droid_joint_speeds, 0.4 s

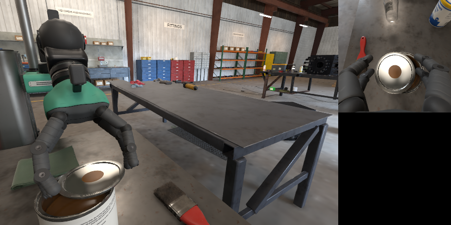R joints 89 152 189 1 -53 89, 64 -971 144, 2 -61 -79, -100 -2 0, 91, tips 18 -56 147, 18 51 147, -18 59 146, -18 -58 147. Torso joints 889. Camera 32 -1221 307, 53 79 -29, 83 -55 1

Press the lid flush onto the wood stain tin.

[0.05, -0.007, -0.008, 0.03, 0.08, -0.07, 0.28, 0.000, 0.000, 0.000, 0.000, 0.000, 0.000, 0.000, 0.000, 0.000, 0.000, 0.000, 0.000, 0.000]
